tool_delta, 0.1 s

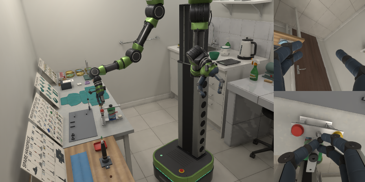R -329 741 1518, -4 99 9, -52 -10 85, 0, tips 0 -8 144, 12 12 147, -12 1 144. L 333 477 1016, -7 79 -61, 81 -31 -50, 67, tips 0 42 145, 12 -42 147, -12 -41 147. Base. Camera 1705, -3 40 92, 100 8 0

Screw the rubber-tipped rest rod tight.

R503497499501494574500t500510496i500488495m500498499 L500500500500500500501t500500500i500500500m500500500 B500500500
